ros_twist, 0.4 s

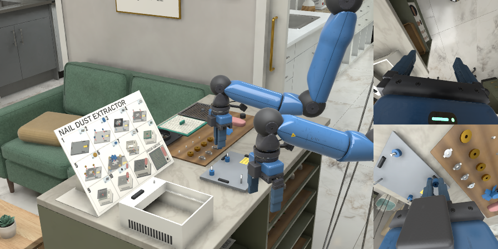R 394 -437 86, 0 -1 -100, -3 -100 1, 16. L 531 31 153, 0 0 -100, 0 100 0, 94. Base. Camera 1209 930 864, -41 -82 -40, -89 45 -2

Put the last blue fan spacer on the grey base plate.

right_twist: {linear: {x: 0.029, y: 0.238, z: 0.023}, angular: {x: 0.00, y: 0.00, z: 0.05}}
right_gripper: {position: 0.008}
left_twist: {linear: {x: 0.000, y: 0.000, z: 0.000}, angular: {x: 0.00, y: 0.00, z: 0.00}}
left_gripper: {position: 0.094}
cmd_vel: {linear: {x: 0.000, y: 0.000}, angular: {z: 0.000}}
